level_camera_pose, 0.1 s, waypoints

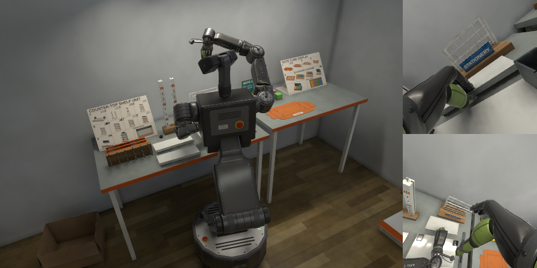R -16 556 1735, 0 100 0, -17 0 99, 96, tips 15 -12 123, 21 106 124, 4 106 125, -13 107 122, -28 104 102. L 1 1026 1798, -19 88 43, 35 47 -81, 1, tips 15 -33 124, 21 -50 125, 4 -50 125, -13 -50 122, -28 -49 109. Base. Camera 1798, -4 53 85, 100 7 0
R496639684500600500483500599096t500500500i500500500m500500500r500500500l500500500 L500757700481588543535547419001t500500500i500500500m500500500r500500500l500500500 B500500500

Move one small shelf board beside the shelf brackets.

L500749699480588543536547419000t501483495i499509497m500504499r501505498
